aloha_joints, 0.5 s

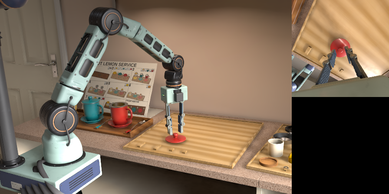R joints 29 29 6 99 -4 52 -74, 484 -204 863, -1 0 -100, 80 -60 -1, 37. Torso joints 259. Base. Camera -829 -866 1411, 82 50 -27, 50 -86 -6
[0.503, 0.506, 0.106, 1.735, -0.066, 0.914, -1.299, 0.27, 0.259, 0.000, 0.000, 0.000]

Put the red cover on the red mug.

[0.501, 0.523, 0.105, 1.746, -0.069, 0.883, -1.296, 0.27, 0.259, 0.000, 0.000, 0.000]
